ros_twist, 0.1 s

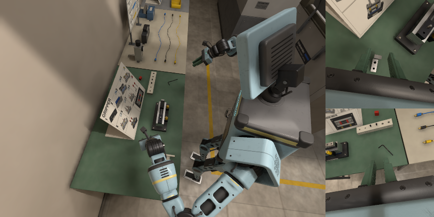R 411 -328 237, 63 23 -74, 34 -94 -1, 18. L 465 263 114, 42 -39 -82, -68 -73 0, 40. Base. Camera 290 547 984, 18 -50 -85, -90 -43 6

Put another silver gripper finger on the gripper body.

right_twist: {linear: {x: 0.000, y: 0.000, z: 0.000}, angular: {x: 0.00, y: 0.00, z: 0.00}}
right_gripper: {position: 0.018}
left_twist: {linear: {x: 0.009, y: 0.000, z: -0.049}, angular: {x: 0.00, y: 0.00, z: 0.00}}
left_gripper: {position: 0.040}
cmd_vel: {linear: {x: 0.000, y: 0.000}, angular: {z: 0.00}}
